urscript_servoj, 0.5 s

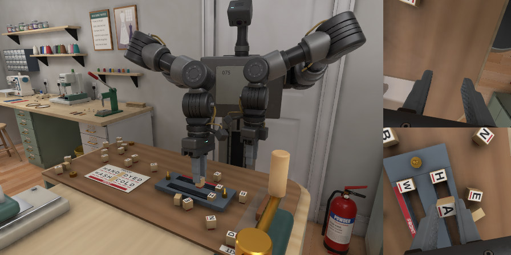R joints 110 13 -116 92 -63 9 -79, 589 -111 88, 17 4 -98, 91 -38 15, 23. L joints 114 4 -113 112 -62 15 -95, 437 44 87, -1 1 -100, -93 36 1, 40. Torso joints 721. Base. Camera 1190 -14 433, -93 -18 -30, -19 98 -2
servoj([1.9173, 0.2271, -2.0326, 1.6083, -1.1043, 0.1594, -1.3717]) # right
rq_move(201) # right
servoj([1.9842, 0.0739, -1.9700, 1.9482, -1.0871, 0.2658, -1.6582]) # left
rq_move(161) # left
set_torso([0.721])
set_base([0.000, 0.000, 0.0000])

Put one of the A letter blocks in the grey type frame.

servoj([1.8937, 0.1887, -2.0374, 1.5698, -1.0903, 0.1433, -1.3930]) # right
rq_move(210) # right
servoj([1.9832, 0.0739, -1.9703, 1.9482, -1.0865, 0.2650, -1.6584]) # left
set_base([0.000, 0.000, -0.0003])
